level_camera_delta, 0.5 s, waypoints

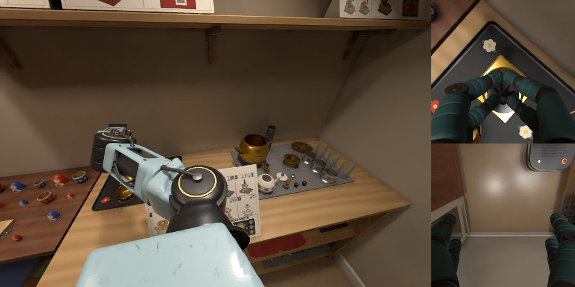R 372 251 -497, 0 100 0, -21 0 98, 112, tips 19 -66 131, 19 66 131, -19 66 131, -19 -66 131. L -493 525 592, -33 91 25, 62 0 79, 0, tips 19 6 131, 19 -7 130, -19 -12 131, -19 12 131. Base. Head 78 36. Camera 1457, 0 59 81, 100 0 0

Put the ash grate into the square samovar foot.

R500500500 L498506500500500501501t500499499i500503499m500506498r500494498 B500500500
